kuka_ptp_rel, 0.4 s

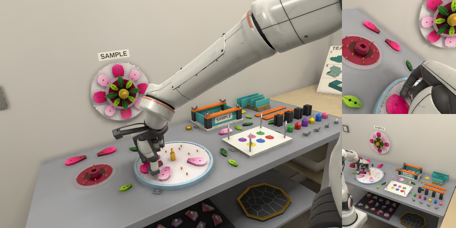R joints -28 -4 125 -42 34 42, 533 210 21, 0 -1 -100, 100 4 0, 24, tips 24 36 155, 23 99 157, 9 64 89, -15 61 79, -31 60 73. Torso joints 364. Base. Camera -64 338 426, 88 -34 -34, -39 -91 -11

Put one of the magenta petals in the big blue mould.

PTP_REL {A1 -0.06, A2 -0.10, A3 -0.02, A4 0.02, A5 0.15, A6 -0.08}
GRIP(24.3)
SET_thumb({thumb_x -1.2, thumb_y -16.9, thumb_z 6.0})
SET_index({index_x -2.4, index_y 15.3, index_z 5.7})
